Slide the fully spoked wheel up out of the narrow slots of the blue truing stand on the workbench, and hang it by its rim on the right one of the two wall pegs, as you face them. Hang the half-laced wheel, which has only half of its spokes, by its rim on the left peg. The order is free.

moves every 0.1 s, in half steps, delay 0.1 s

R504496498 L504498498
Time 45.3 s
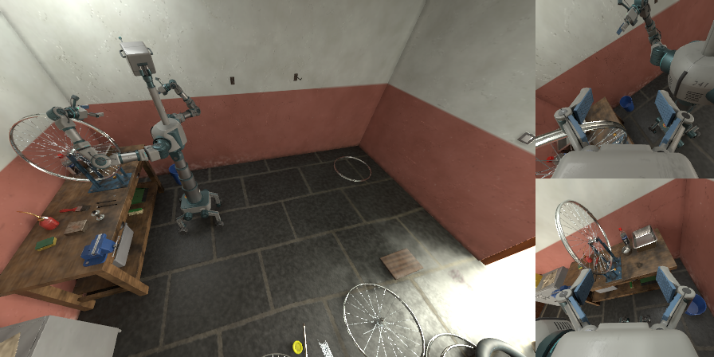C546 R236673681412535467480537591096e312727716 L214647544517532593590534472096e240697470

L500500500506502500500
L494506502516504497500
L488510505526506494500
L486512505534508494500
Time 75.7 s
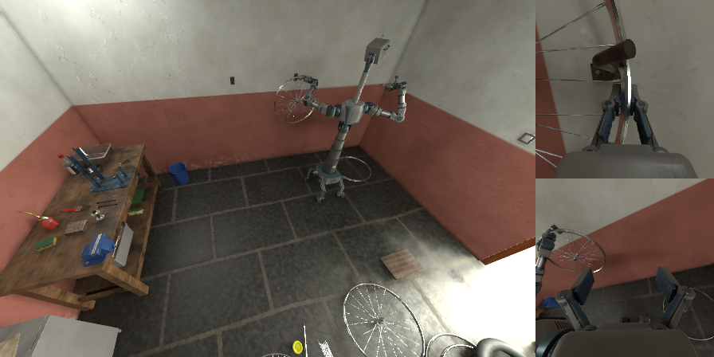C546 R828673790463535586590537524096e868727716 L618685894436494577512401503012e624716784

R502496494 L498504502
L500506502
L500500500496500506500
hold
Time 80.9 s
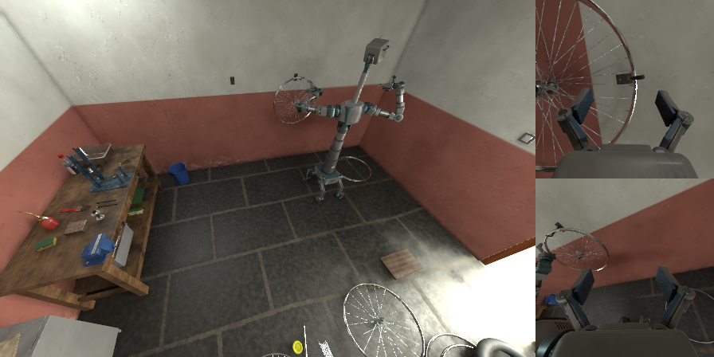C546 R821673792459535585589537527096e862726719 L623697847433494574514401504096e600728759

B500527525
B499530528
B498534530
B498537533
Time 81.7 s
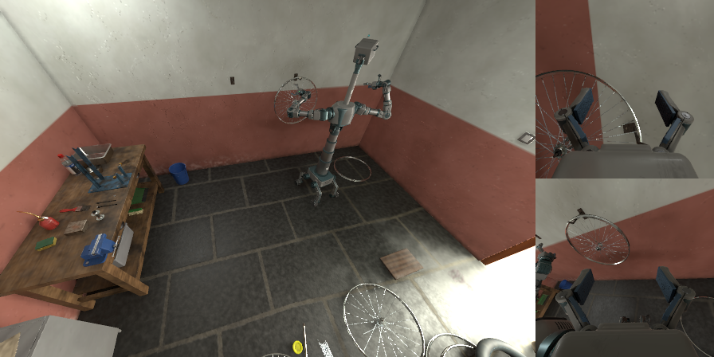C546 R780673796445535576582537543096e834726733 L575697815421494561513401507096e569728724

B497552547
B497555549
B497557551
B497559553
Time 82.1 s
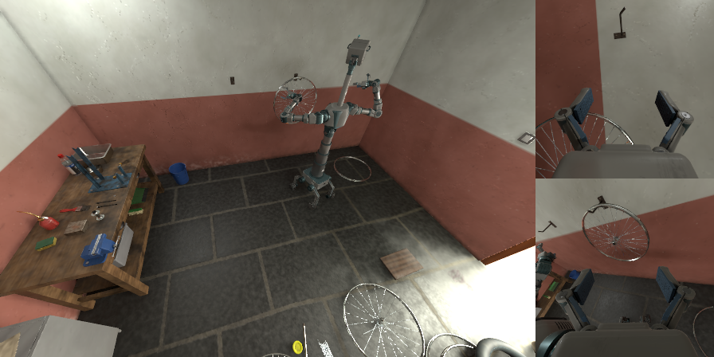C546 R752673795436535569576537553096e811726739 L546697788414494551512401508096e549728693

B497560555
B496563557
B496566558
B496568560
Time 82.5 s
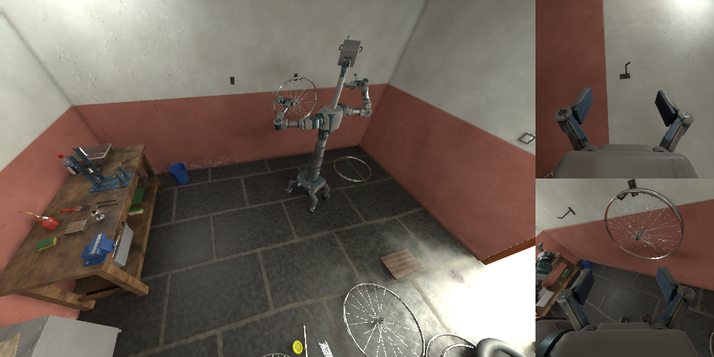C546 R716673789426535557567537564096e782726743 L514697749407494536510401510096e532728655

B496569562
B495571564
B495571564
B495573565
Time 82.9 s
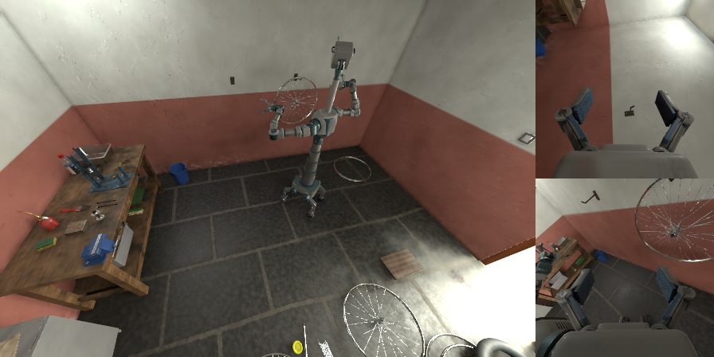C546 R671673771415535541552537577096e750726741 L482697690401494516508401512096e520728608

B495573565
B495574566
B495575568
B495576569
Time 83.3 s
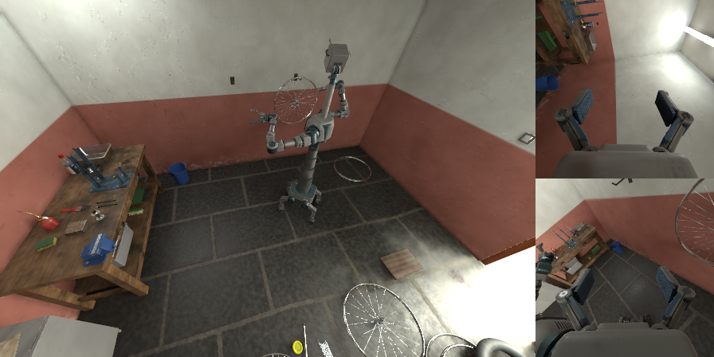C546 R634673746409535523536537586096e717726732 L464697629400494496505401513096e518728557

B495576568
B495576568
B494577568
B494576567
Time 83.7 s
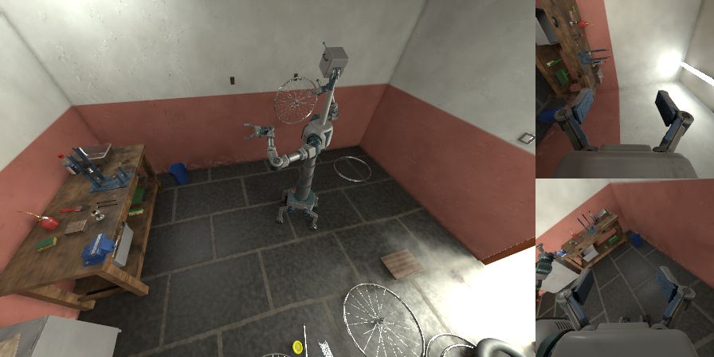C546 R600673713406535504517537591096e684726716 L459697564403494475502401514096e526728503

B495576569
B495575568
B495575567
B495574566
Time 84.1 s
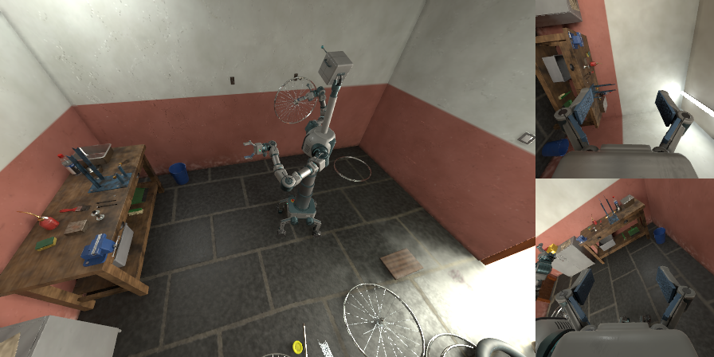C546 R574673674408535484498537593096e656727694 L467697498410494456499401514096e545728454

B495572565
B495572565
B495571564
B495570562
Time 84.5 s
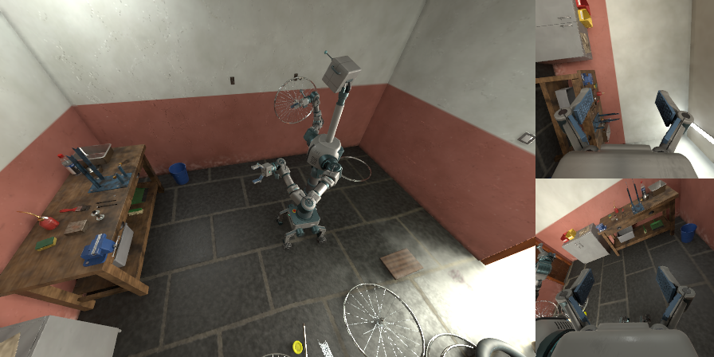C546 R559673637412535469482537591096e634727668 L484697446419494441497401514096e573727411

B496567560
B496566559
B496564557
B496562556
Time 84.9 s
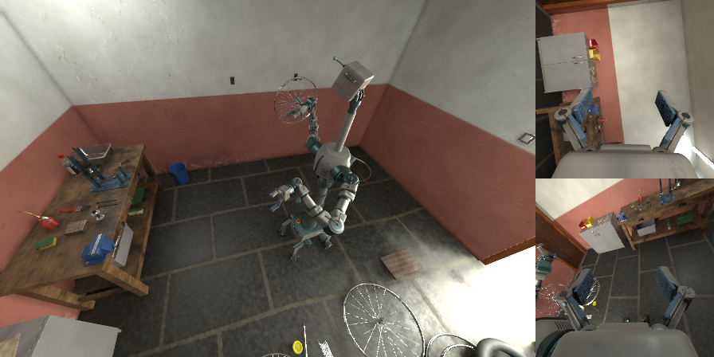C546 R550673591420535451464537585096e618727640 L516697388433494426494401513096e605727376

B497559553
B497557552
B497555549
B497552546
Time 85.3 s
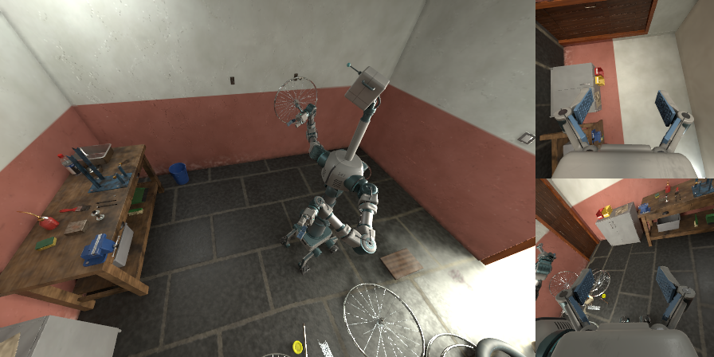C546 R550673554429535438450537578096e609727614 L550697348446494416492401512096e639727351

B498550544
B498546542
B498543539
B498541537
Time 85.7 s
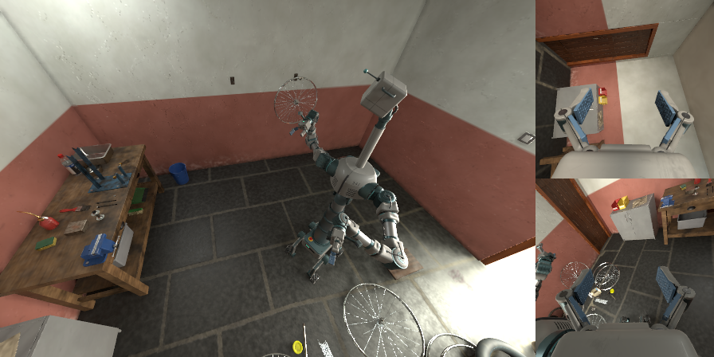C546 R554673527437535430441537572096e604727591 L578697322457494410491401511096e670727334

B499538534
B499534531
B499531528
B499528524
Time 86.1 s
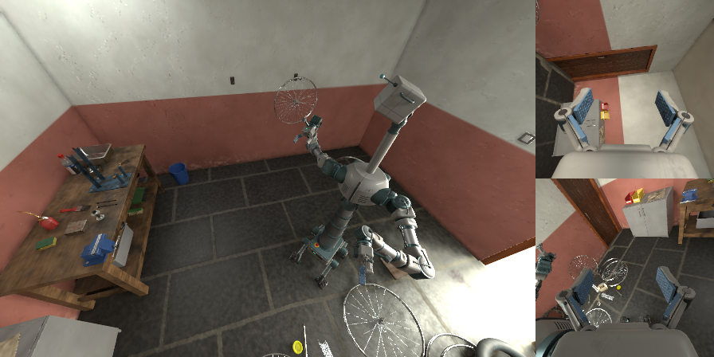C546 R561673500446535423433537564096e603727573 L609697300468494405490401510096e695727325

B499525522
B499521519
B500517516
B500514512
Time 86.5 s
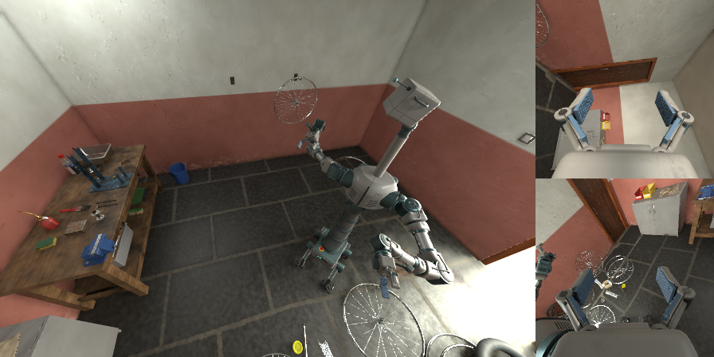C546 R566673486451535420429537560096e603727561 L628697290474494404489401509096e712727320

B500510509
B500507506
hold
hold
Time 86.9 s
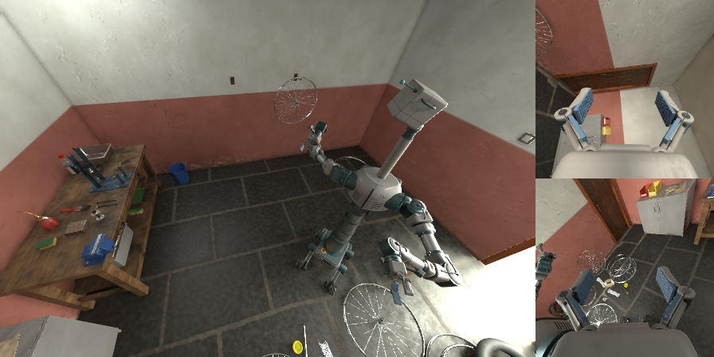C546 R569673479453535419427537557096e604727556 L637697285477494403489401509096e720728318

hold
hold
hold
hold
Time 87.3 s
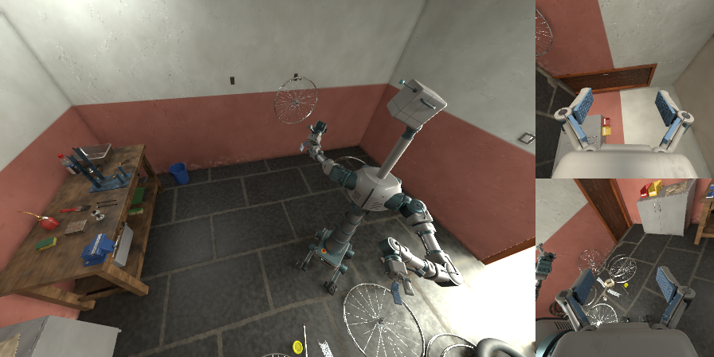C546 R569673480454535418427537557096e604727556 L636697286477494403489401509096e720728318

hold
hold
R506498500 L504500500
R504504500e506506502 L504504500e496516500
R504512500e510510503 L504512500e494528502
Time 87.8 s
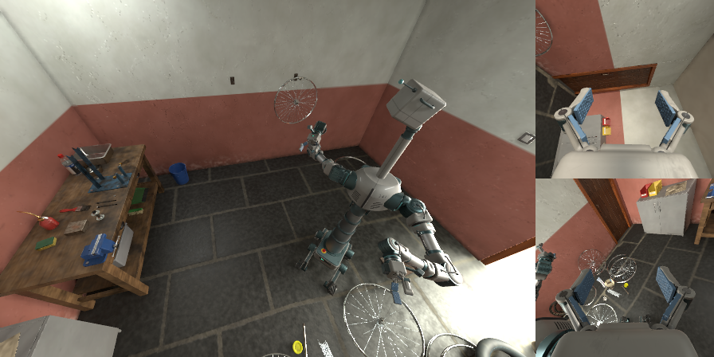C546 R568673480454535418427537557096e604727556 L636697286477494403489401509096e720728318

R504518502e512518503 L504520500e494536502
R504522502e510524503 L504524502e494540500
R504530500e510530503 L504532502e492548501
R504534500e508536501 L504536500e492554501
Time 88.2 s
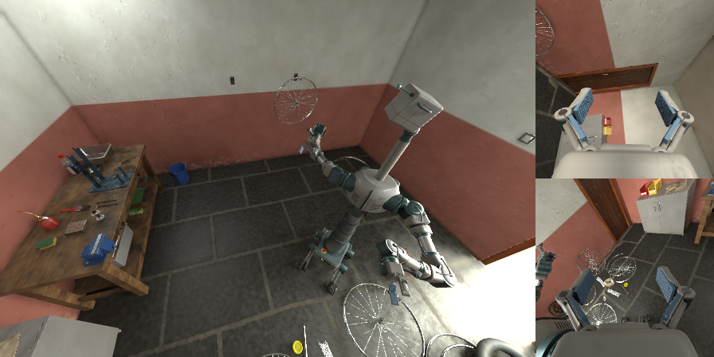C546 R568679480454535418427537557096e606730557 L636703286477494403488401509096e719735318

R504540500e510540501 L504540500e494556500
R502548500e512548501 L504548500e494560500
R504552500e512552499 L502552500e494564502
R504548500e510548499 L502550500e494560502
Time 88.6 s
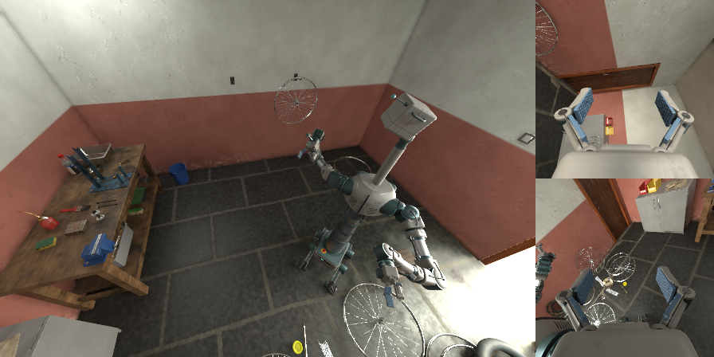C546 R568689480454535419427537557096e609739557 L636713286477494403488401509096e718747318

R502540500e508540499 L504540502500500500500e494550500
R504536502e504538500 L504538502e494548498
R504540502e504540498 L504542500e494552498
R502542500e504542498 L502544500e494554498
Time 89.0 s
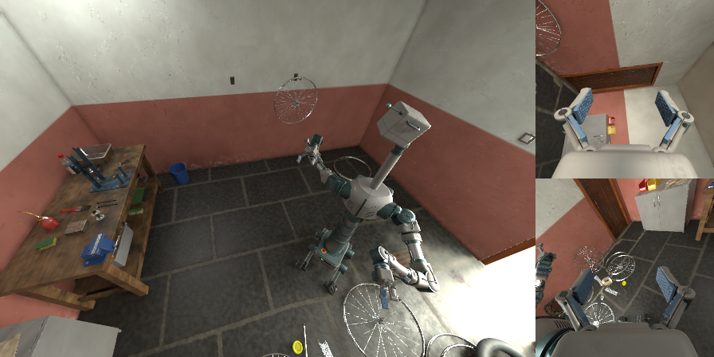C546 R568699480454535418427537557096e611749557 L636723286477494403488401509096e717759319

R502538500e502538498 L502540500e494550498
R504538500e504538498 L504540500e494550498
R504540500e506540498 L504542500e494552498
R504540500502500500500e504540496 L502540500e492552497
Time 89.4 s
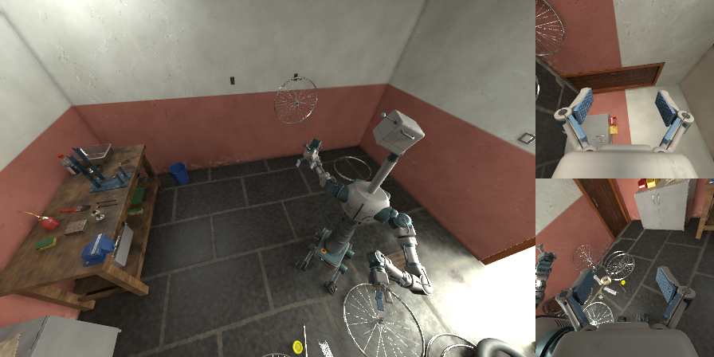C546 R568707480454535419427537557096e612759556 L636731286477494403488401509096e716770318

R502540500e502540496 L502540500e492550497
R502538500e502542496 L502540500e492552497
R504536500e502540496 L504538500500500500500e492550497
R504540500e504542496 L504542500e492552497
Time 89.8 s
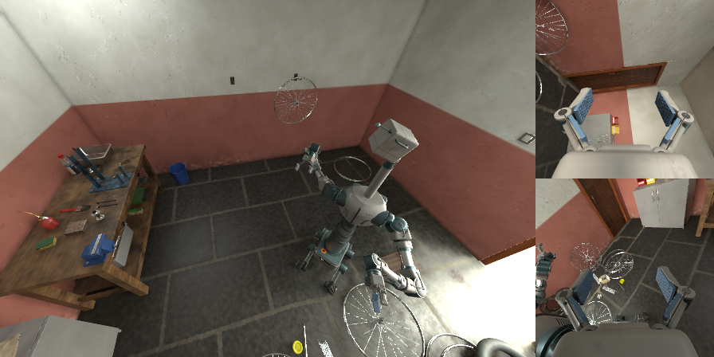C546 R568718479454535419427537558096e613768555 L636742285477494403488401508096e715782317

R504540500e504544494 L504542500e492552497
R502538500e504540494 L502540500e492550495
R502540500e504542494 L502540500e490550495
R504538500e502542494 L504540500e490552495
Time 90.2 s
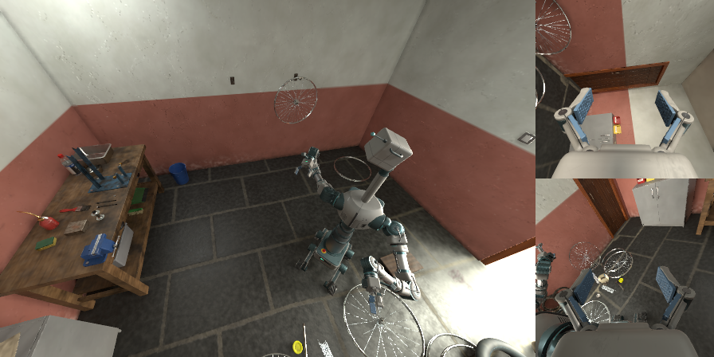C546 R568726479454535419427537558096e614777554 L636751285477495403488401508096e713793316

R504540500e501544492 L504540500e490554495
R502542500e503544492 L502542500500500500500e490554495
R502540500e503542492 L502542500e490552495
R502536500e501538492 L504538500e489550493
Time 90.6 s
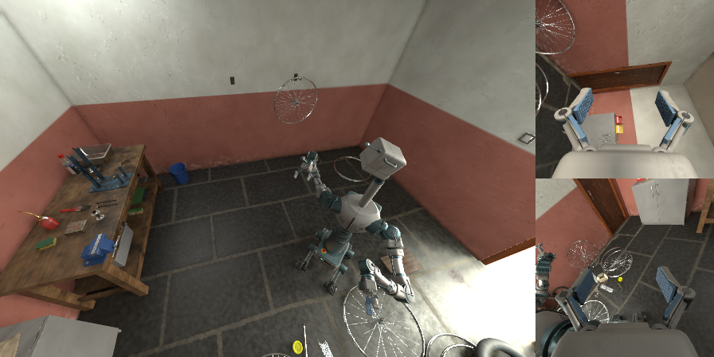C546 R568737479454535419427537558096e615787552 L636762285477495403488401508096e712805315

R504540500e501542490 L504542500e489554493
R504542500e501546490 L502544500e487558493
R502542500e501544490 L502540502e486556493
R502538502e501542490 L502538502e486552493
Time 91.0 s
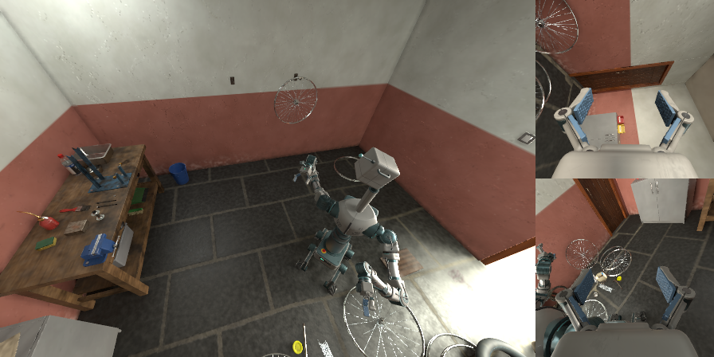C546 R568746479454535419427537558096e615797550 L636771285477495403488401508096e710816314

R504540502e501542490 L504540500e487554493
R504542500e501544488 L504542500e487556493
R504540500e501544488 L504540500e486554493
R504538502e501542488 L504538502e484554493
